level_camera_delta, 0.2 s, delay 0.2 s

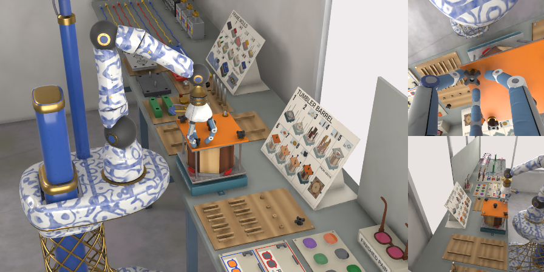R -16 1129 1787, 0 100 0, 52 0 85, 41, tips 0 -32 146, 23 13 147, -23 13 147. Base. Camera 1349, 0 53 85, 100 0 0

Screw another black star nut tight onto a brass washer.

R499499496500500500490t500499500i493496500m507496500 B500500500
